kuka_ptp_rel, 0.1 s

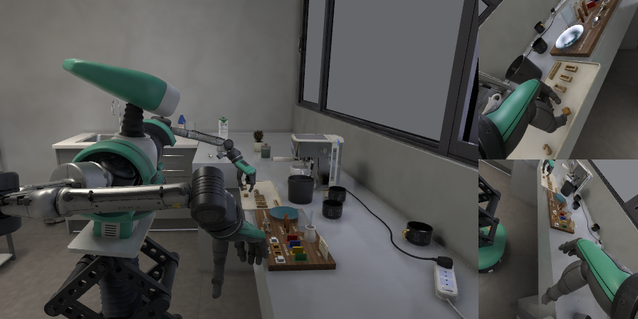R joints 70 116 -57 113 136 -74 -63, 330 -423 1041, 0 0 -100, 51 86 0, 96, tips 15 -12 123, 21 106 124, 4 106 125, -13 107 122, -28 104 102. L joints 68 100 -75 106 115 -43 -41, 432 434 895, 2 -1 -100, -83 56 -2, 14, tips 15 -27 124, 15 -67 125, 6 -44 74, -10 -40 66, -21 -39 60. Torso joints 237. Base. Camera 306 -933 1395, 6 97 -25, 100 -6 1

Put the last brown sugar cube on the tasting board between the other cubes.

L: PTP_REL {A1 -0.31, A2 -0.26, A3 -0.44, A4 -0.21, A5 0.06, A6 0.67, A7 -0.38}
L: GRIP(13.6)
